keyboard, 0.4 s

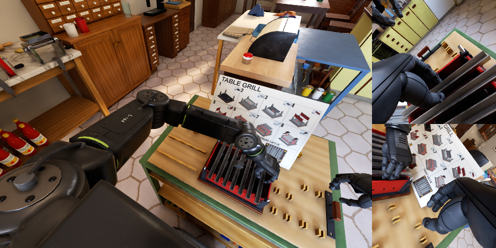R 413 427 126, -1 99 11, -10 -11 99, 18, tips 13 24 104, 20 55 106, 6 55 106, -8 34 55, -18 33 49. L 275 534 211, 9 99 -6, -88 11 46, 11, tips 12 -26 105, 20 -50 106, 5 -50 106, -9 -36 47, -18 -35 43. Base. Head 29 49. Camera 641, 0 75 66, 100 0 0

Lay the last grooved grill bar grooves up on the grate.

L> z6 thumb 0 3 0 index 0 -2 0 middle 0 -3 0
